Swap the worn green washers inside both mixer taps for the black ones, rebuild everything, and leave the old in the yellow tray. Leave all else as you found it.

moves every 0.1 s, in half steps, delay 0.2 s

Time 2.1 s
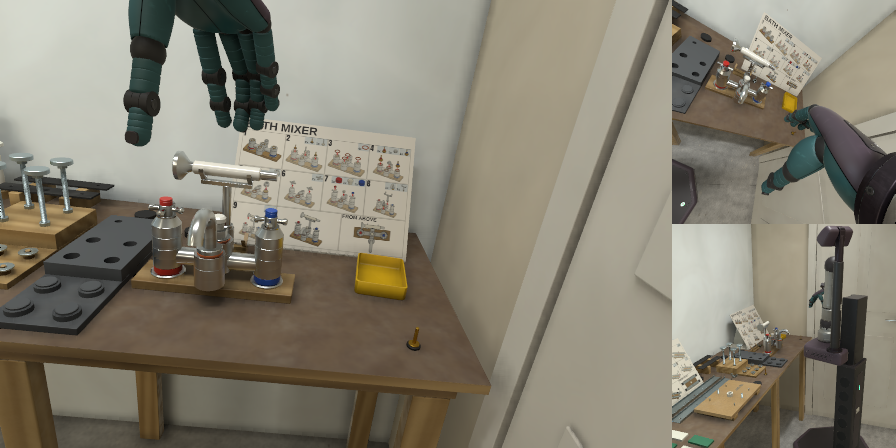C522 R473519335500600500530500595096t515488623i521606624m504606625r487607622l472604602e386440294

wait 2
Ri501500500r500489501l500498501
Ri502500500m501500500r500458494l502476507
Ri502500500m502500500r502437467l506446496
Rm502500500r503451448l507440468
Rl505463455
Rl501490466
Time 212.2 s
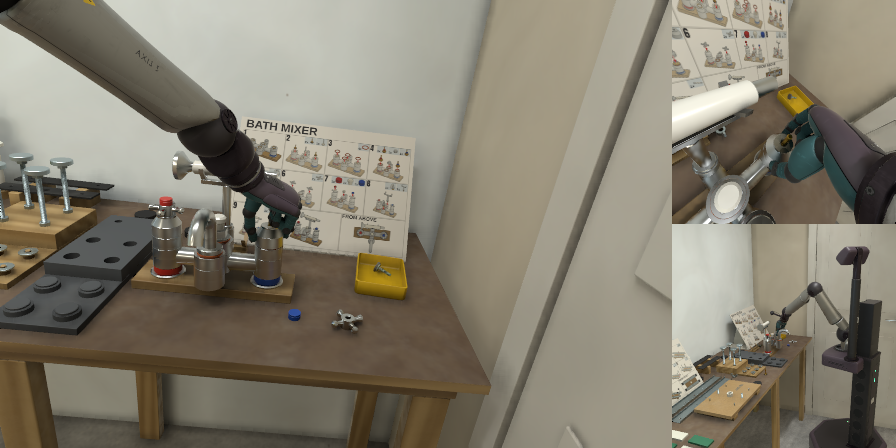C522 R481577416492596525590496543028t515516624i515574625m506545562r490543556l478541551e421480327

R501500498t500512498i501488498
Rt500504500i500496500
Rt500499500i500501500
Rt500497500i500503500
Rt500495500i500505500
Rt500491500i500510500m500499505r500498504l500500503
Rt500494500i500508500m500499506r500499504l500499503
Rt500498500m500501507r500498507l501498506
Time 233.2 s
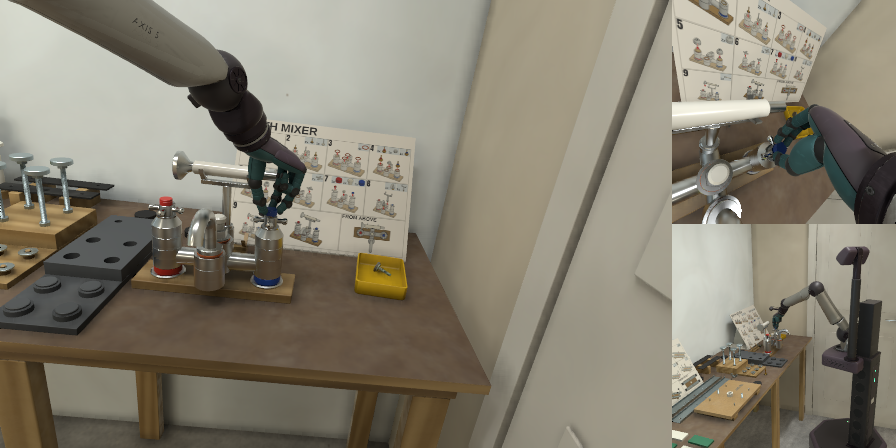C522 R480565417499600506570496571012t515531624i524556625m506560625r490542556l478542551e419479324

hold
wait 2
R501500496t503514496r500501499l500500499
hold
hold
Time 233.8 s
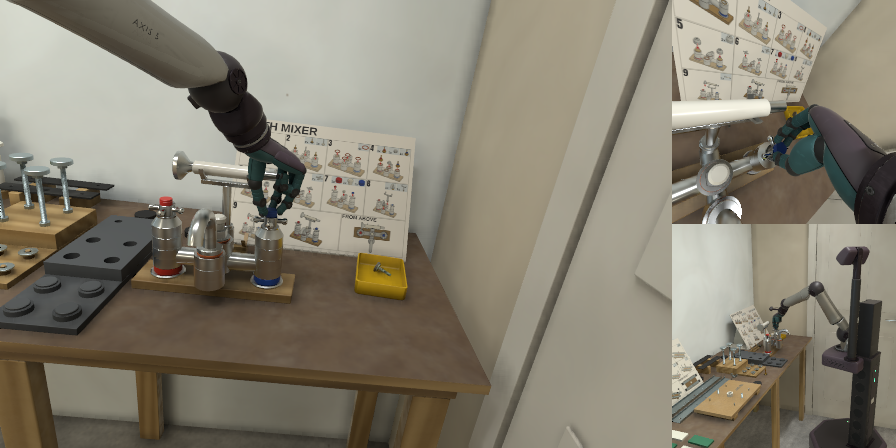C522 R480565417499600506570496571012t515531624i524556625m506560625r490543556l478542551e419479324

Rt501510498i498494498m500494498
Rt500504499i499498499m500498499
Rt500499500i500501500m500501500
Rt500497500i500503500m500504500
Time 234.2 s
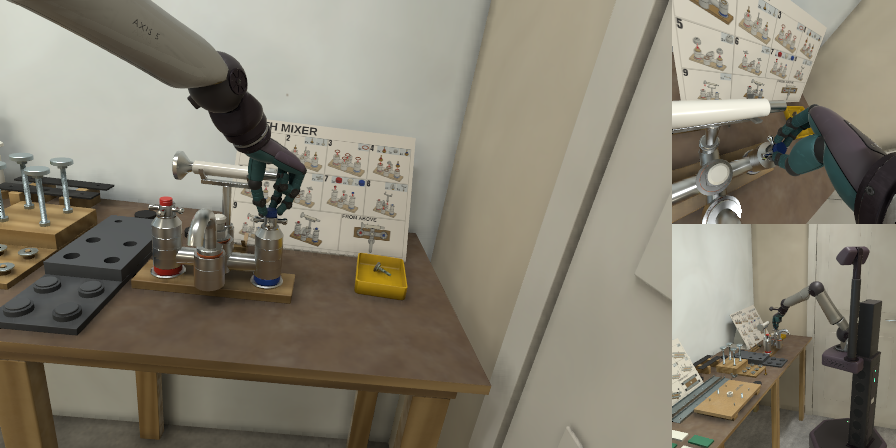C522 R480565417499600506570496571013t515530625i524557626m506560625r490543555l478542550e419479324

Rt500496500i500505500m500505500
R501500498t500492500i501513500m500510500r500500503l501498502
Rt500497500i500510500m500507500r500499504l501498505
Rm500504500r500498507l501499504
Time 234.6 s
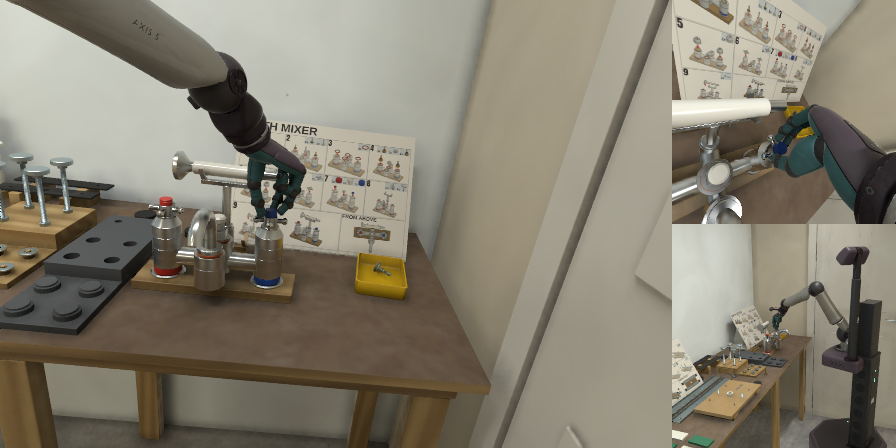C522 R480565417499600506570496571025t515525625i524564626m506566625r490543556l478541551e419479324

Ri499501500r500499504l500499506
hold
Rm500499500r500500502
R501494496l501500502
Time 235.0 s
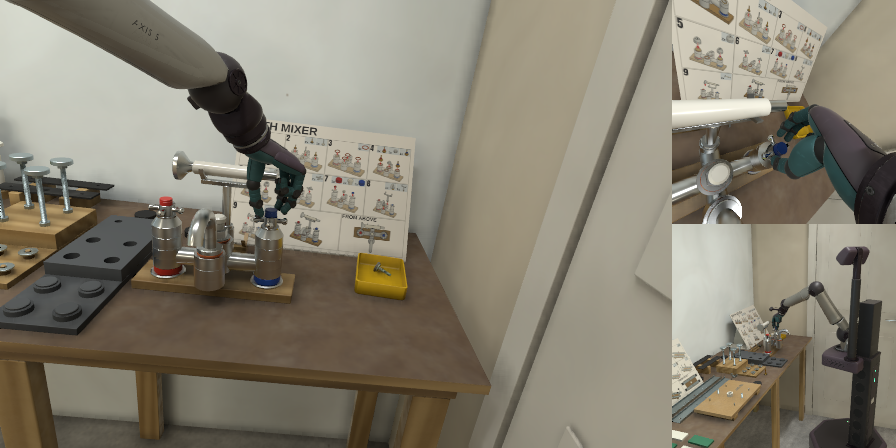C522 R480565417499600506570496571031t515524625i524570626m506570625r490541562l478539558e419479324

R502488494r500500502
R502480494r500500502
R502478494
R501482496r500499501
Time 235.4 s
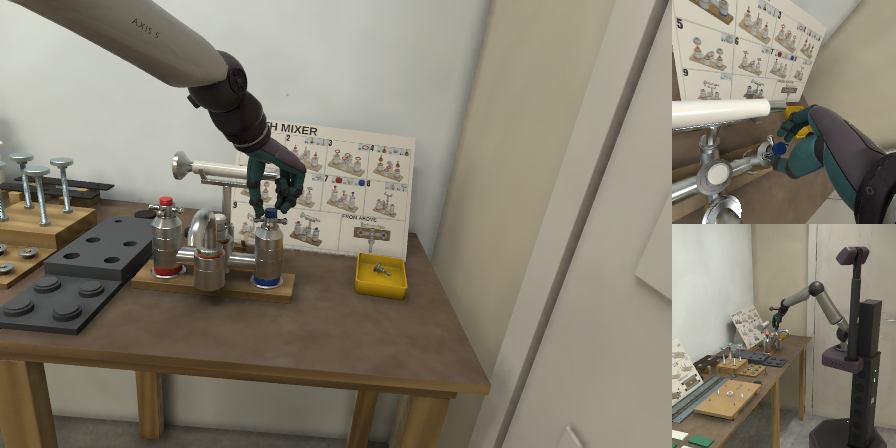C522 R480564416499600506570496571030t515524625i524570626m506569625r490541565l479539560e419479323

hold
Rr500499501
hold
hold
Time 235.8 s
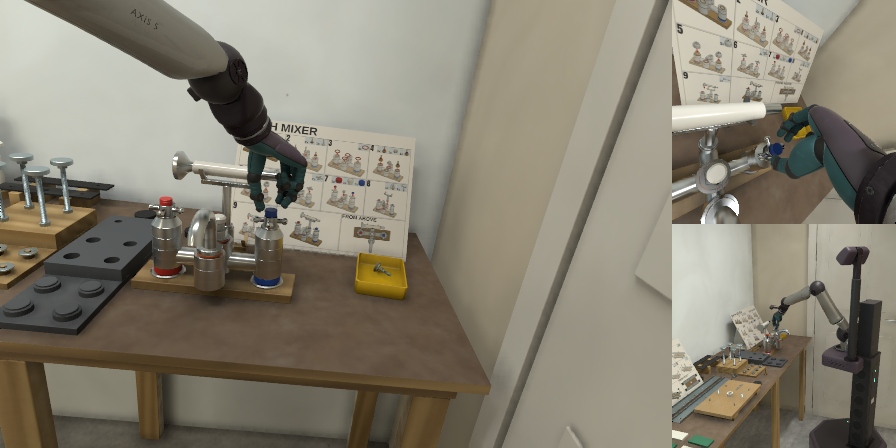C522 R481562416499600506570496571030t515524625i524570626m506569625r490540566l479539560e419478323

Rt500506500i500494500m500495500
hold
Rt500506500i500494500m500495500
Rt500505500i500494500m500495500
Rt500505500i500494500m500495500
Rt500505500i500494500m500495500
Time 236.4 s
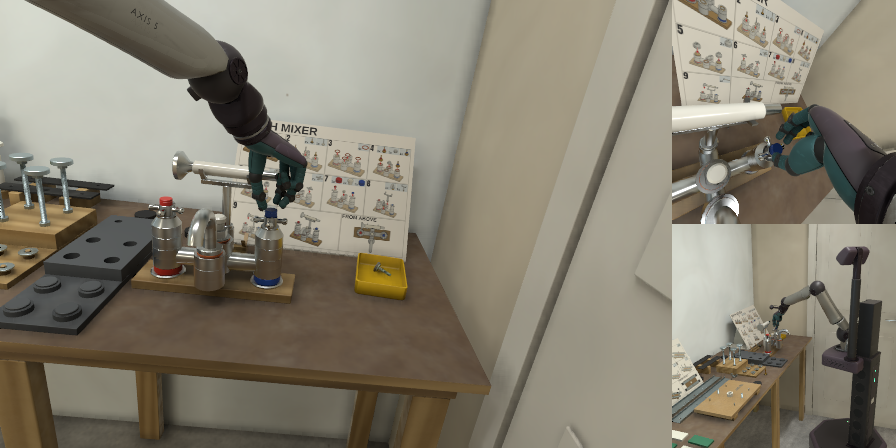C522 R481562416499600506570496571018t515530625i524563626m506564625r490540566l479539560e419478323

Rt500505500i500494500m500495500
Rt500506500i500494500m500495500
Rt500506500i500494500m500495500
Rt500506500m500495500
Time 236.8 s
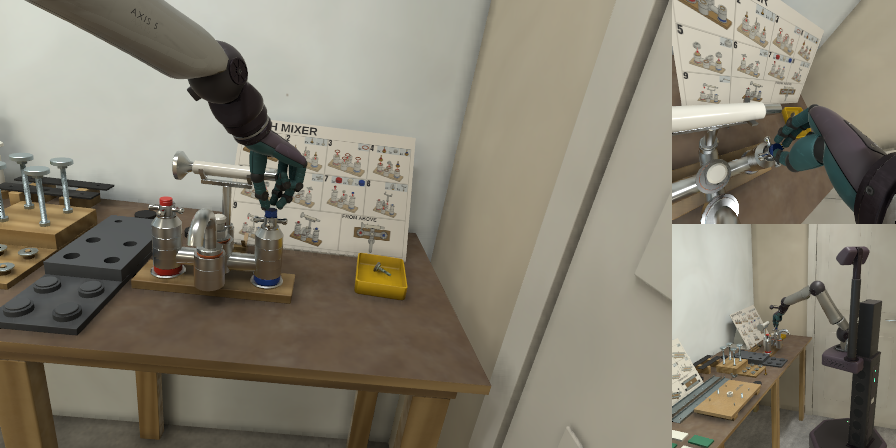C522 R480562416499600506570496571005t515536625i524556626m506557626r490540566l479539560e419478323

R501500498t500507498i499495498m500496499r500500499
R501504498t502520491i497489495m499491495r500500497l500501498
R501510498t502520491m499491495l501500497
R501516496t502514494i498493497m500493497r500500497l501501497
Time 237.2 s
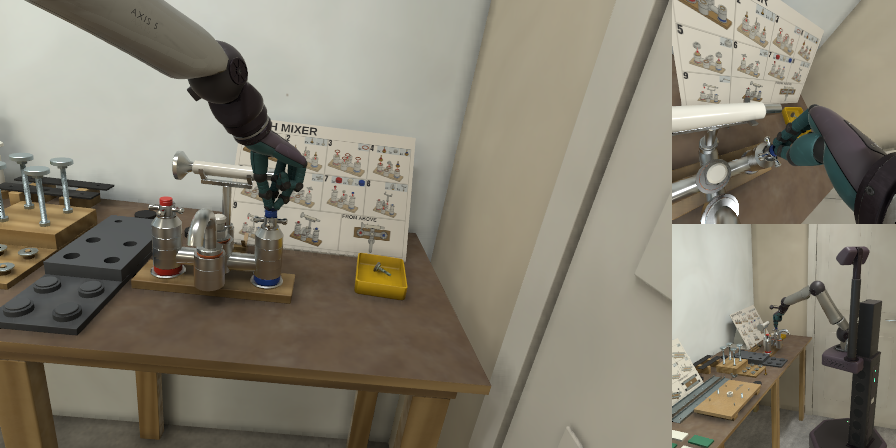C522 R480562416499600506570496571000t515542625i524551626m506552625r490540566l479539560e419478323

R501520496t501504499i499497499m500498499r500500497l501501497
R501528496t502518492i497490496m499492496r500500497
R501530498t502521490i496488495m499491495r500500497l500500498
Rt503522490m500490495r500501498l500500498
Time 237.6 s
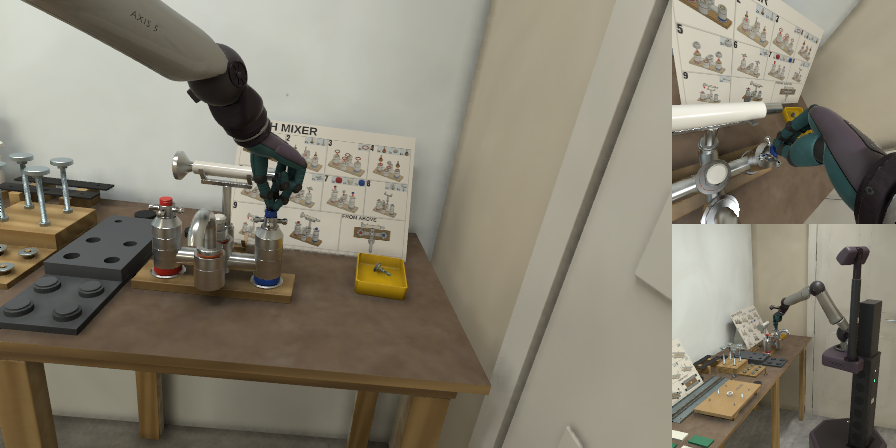C522 R481563416500600507570495571000t515544624i524551626m506550624r490540562l479540556e419478323

R503528497497500501500t503517493i497488496m500493497
Rt502511496i499491497m499496498
Rt500505499i499493498m499498500r500501501l500500501
Rt500504499i499496498m500499500r500500502l500500502
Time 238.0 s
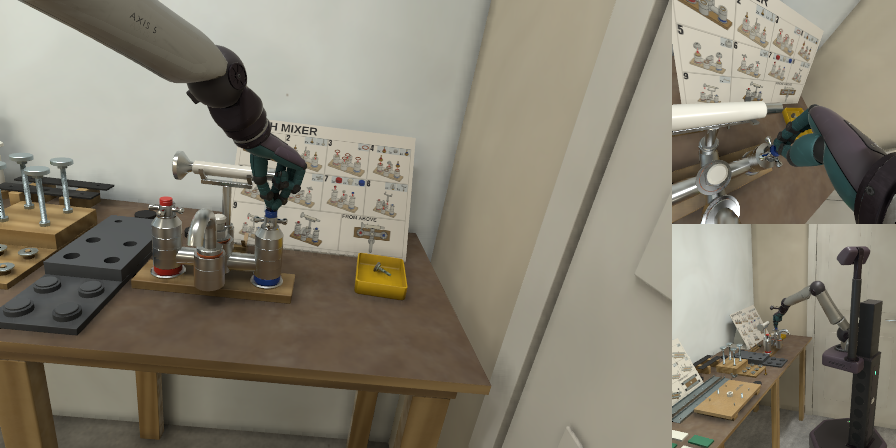C522 R481563416499600508570495571000t515546623i524551626m507550624r490541559l479540554e419478323

Rr500500502
Rr500500502l500500502
hold
R499524496t500503499i499500500m500501500r500500501
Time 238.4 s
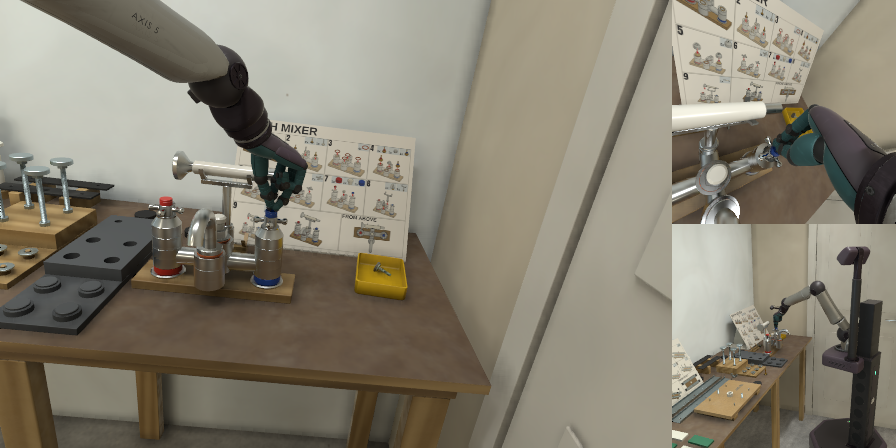C522 R481563417499600508570495571000t515545624i524550625m506550624r490541562l478540556e419478323

R499516496t500493500i501507500m500508501r500500502l500500501
R501508496t500482501i501515500m500516501l500500502
R501502498t499478502i501516500m500517502r500500502
R501496498t499475503i499513500m500517502r500500502
R499494496t499477502
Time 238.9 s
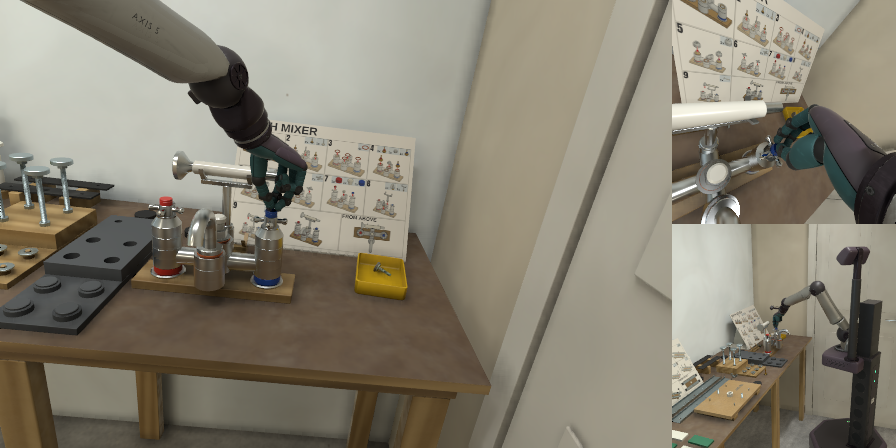C522 R481563417499600507570496571009t516539622i525563626m506563625r490541564l478540558e419478323

R501490496t500491500m500502500r500499501l501499501
Rt500501500
Rt500504500
hold
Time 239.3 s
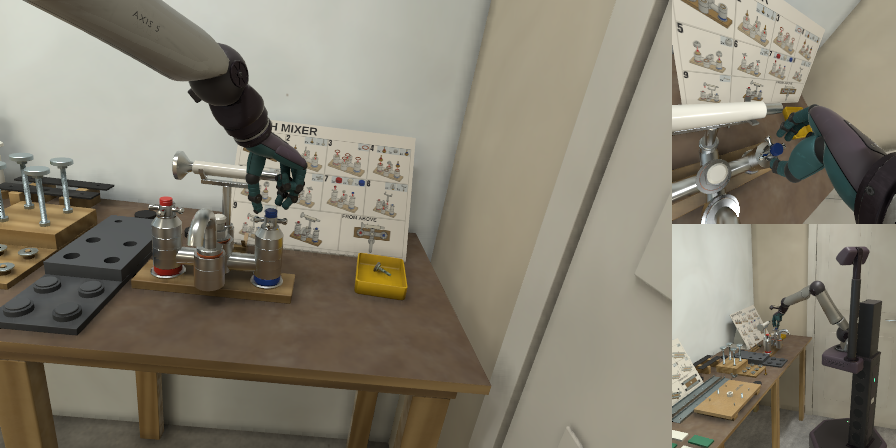C522 R481562416499600506570496571035t515520624i524569626m506571625r490540566l479539559e419478323

Rt500502500
hold
R501502498
R501508498
R501514498
R501518496
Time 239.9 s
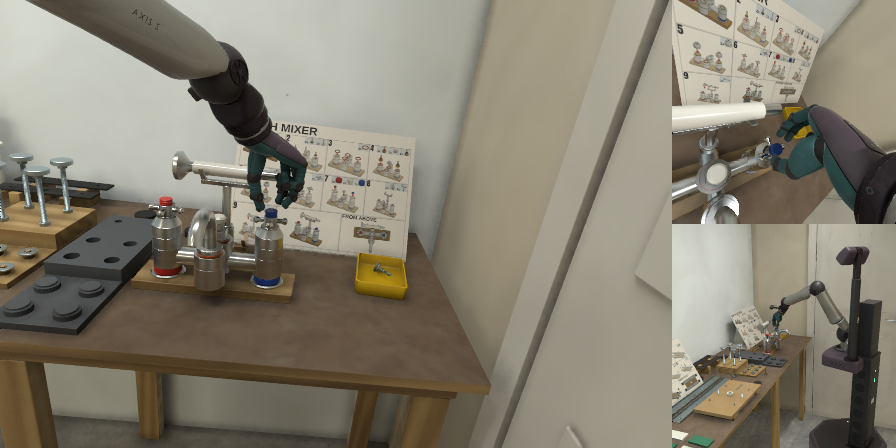C522 R481562416499600506570496571031t515524624i524569626m506570625r490540566l479539559e419478323

R501518496
R501516496
hold
hold
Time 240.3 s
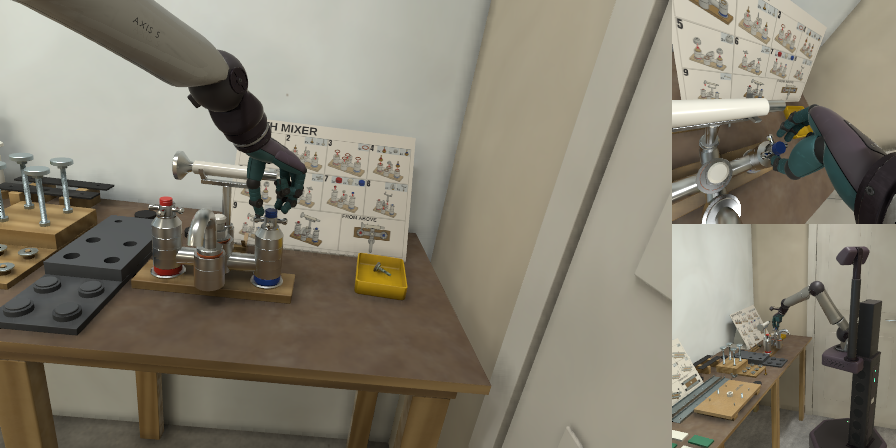C522 R480565416499600506570496571031t515524624i524569626m506570625r490540566l479539559e419479324

hold
R501500498
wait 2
Rt500505500i500493500m500495500
hold
Ri500493500m500495500
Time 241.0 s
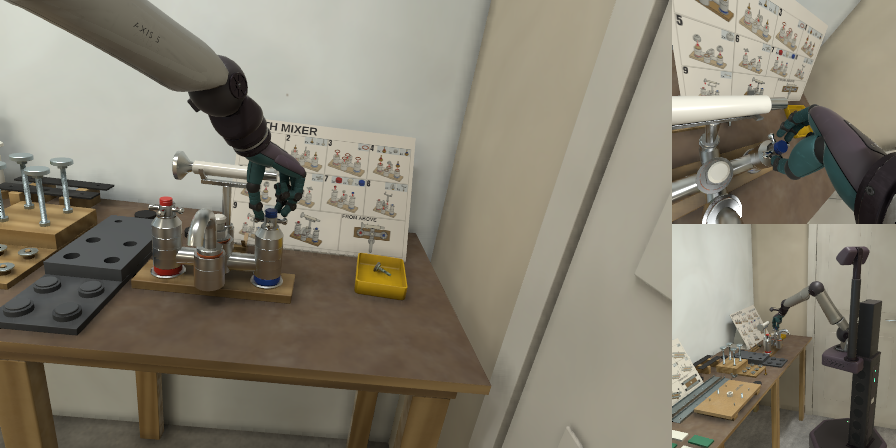C522 R480566416499600506570496571030t515524624i524569626m506570625r490540566l479539559e419479324

Rt500504500i500493500m500495500
Rt500504500i500493500m500495500
Rt500504500i500493499m500495500
Rt500499500i499498499m500495500
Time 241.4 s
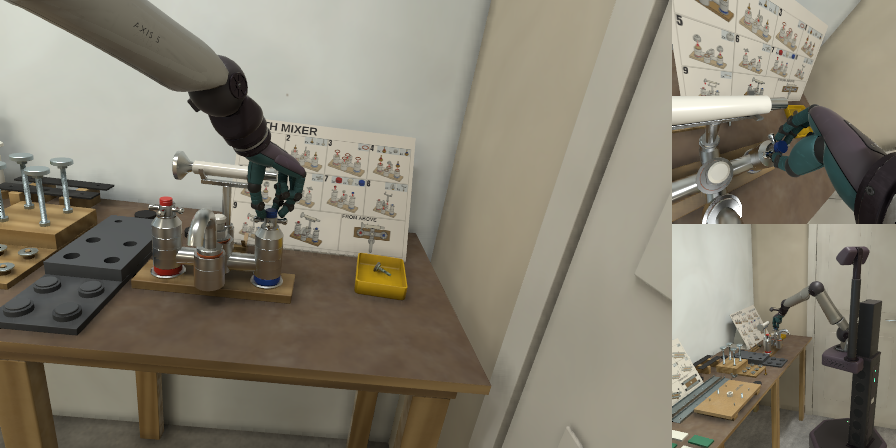C522 R480566416499600506570496571017t515530624i524560626m506563626r490540566l479539559e419479324

Rt500504499i499495498m500498499
R501500496t501511497i498492498m500496498r500500498l500500499
Rt501518494i498489496m500494496r500500497l500500497
R501498496t501515496i498490497l501500497
R501496496t501515495i498490496r500500497
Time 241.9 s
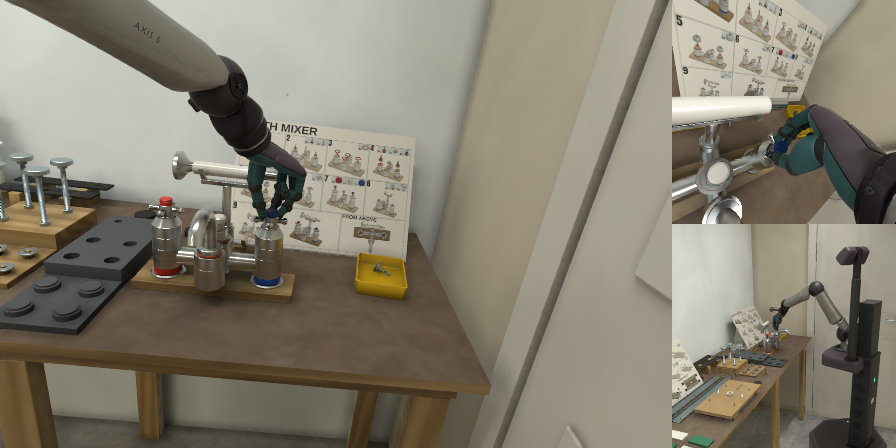C522 R480566417499600506570496571012t516532624i524557626m506560625r490540564l479539558e419479324

R503494497t501516495i497490496m500492497r500500497l501501498
R503492497l500500498
Rr499500497l500500498
Rl500500498
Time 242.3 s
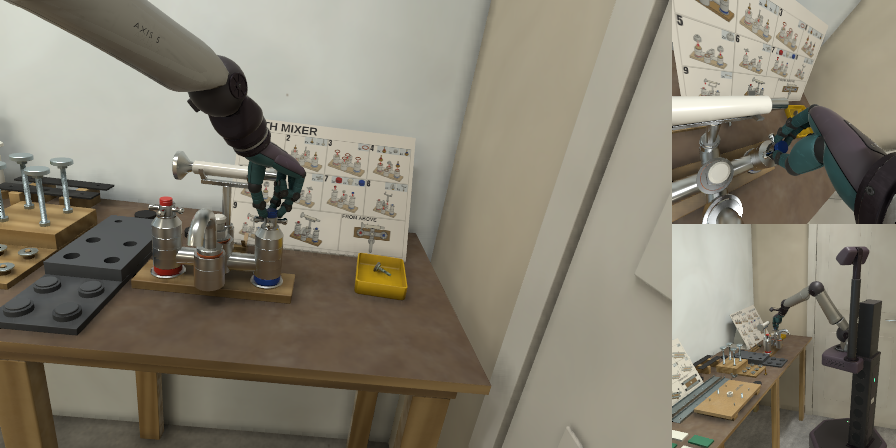C522 R480566417499600506570496571012t516532624i524557626m507560625r491540561l479540555e419479324

Rr500501497l500501498
hold
hold
Rt500508498i499494498m500496498
Rt500499500i500499500m500499500r500499501
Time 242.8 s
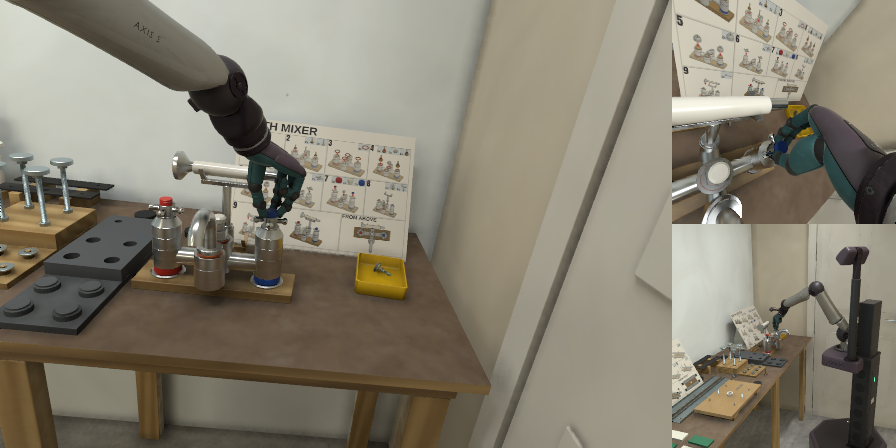C522 R480566417499600506570496571012t516532624i524558626m507560625r491541557l479540552e419479324

Rt500498500i500502500m500502500l500500501
R501494496t500496500i500504500m500504500
Rt500491500i501514499m500510499r500500502l500500502
Rt499487500i501518499m500513500r500500503
Rt499492500i499512499m500509500r500499503
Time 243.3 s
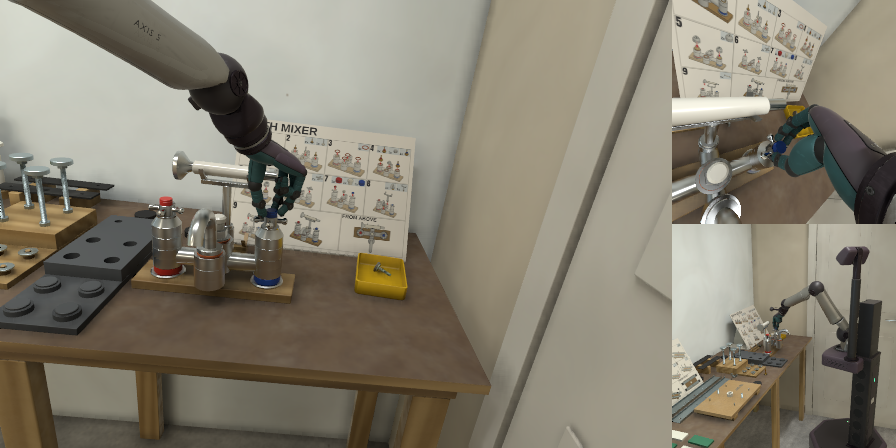C522 R481565416499600506570496571023t516526624i525564626m507565625r491540559l479540553e419479324

Rt499497500i498504500r500500502l500500502
Ri499499500r500500502
Rt500501500r500500502
R498480493500502500500i500499500r500500502l500500502
R493448485502506501500r500500502
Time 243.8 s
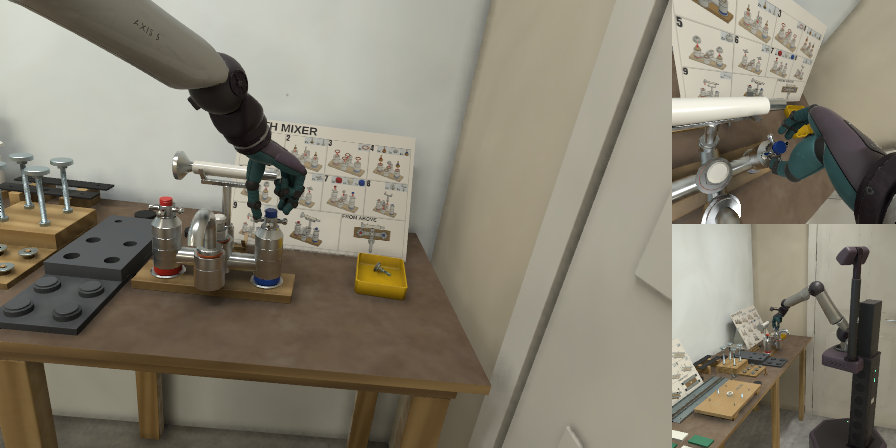C522 R481565416499600506570496571041t515519625i524575625m507574625r491540563l478540556e419479324

R476428466502524501500r499501503l501499503
R456428440503552503500e418492443
R435440420505578504500l500499501
R419450412507594505500
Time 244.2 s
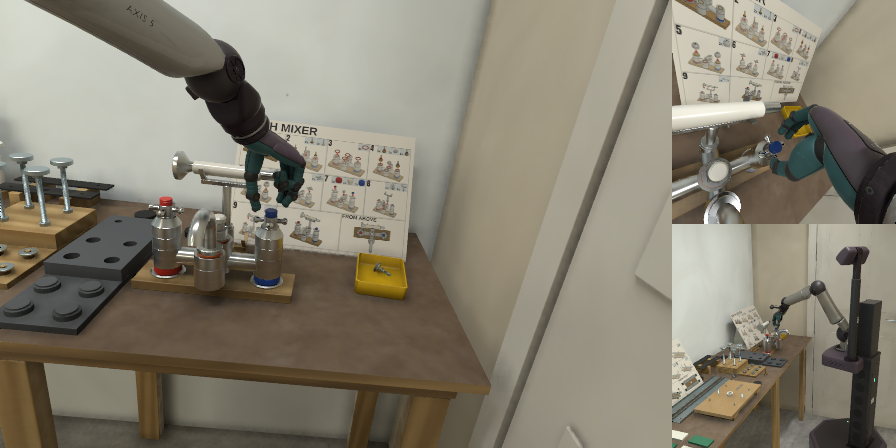C522 R479558414499600507574496567040t515519624i524575625m507574625r490540566l479540559e414477318

R402460423508600501500
R384472444508602501500
R373488476507604498500
R372506508507604498500
